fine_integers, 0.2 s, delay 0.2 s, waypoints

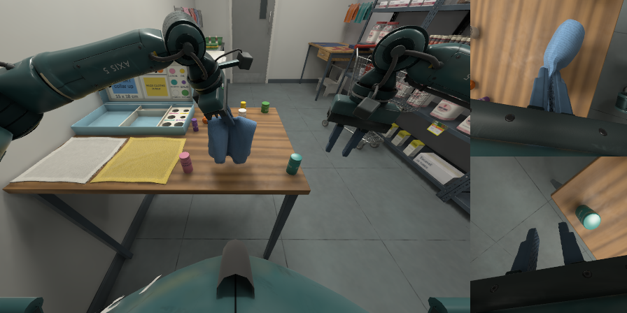R 421 -259 159, -2 5 -100, 41 91 4, 28. L 500 15 195, 32 -33 -89, -94 0 -34, 5. Base. Head 0 42. Camera 113 0 409, 74 0 -67, 0 -100 0
42073,-25885,15879,-6548,-30375,-685,2825,50000,1541,19486,-20885,22131,-7470,471,0,0,0,17,7321

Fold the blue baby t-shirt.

42072,-25883,15853,-6548,-30376,-685,2825,49976,1578,19466,-20805,22066,-7572,0,33,-2,-1,21,7322
